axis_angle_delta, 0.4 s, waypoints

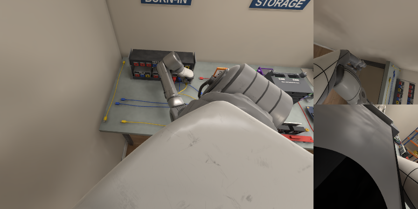R 371 -632 53, 0 -4 -100, -78 -63 3, 0, tips 18 45 132, 16 71 134, 7 47 74, -11 44 66. L 206 227 51, 33 -93 15, -67 -11 74, 104, tips 9 10 133, 25 -112 135, 6 -113 135, -11 -113 131. Base. Head -47 59. Camera 98 -49 751, 36 -38 -85, -73 -69 0

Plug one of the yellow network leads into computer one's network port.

right position: 0.2 -0.3 -0.1; rotation: -0.20 -0.30 -0.93 0.7; thumb: 0.3 1.7 -0.7; index: 0.2 -1.3 -0.3; middle: 0.0 0.0 -0.5; ring: 0.0 0.1 -0.4
left position: 0.0 0.0 0.0; middle: 0.0 0.0 0.0
base: 0.0 0.0 0.0
head: 0.3 -0.1
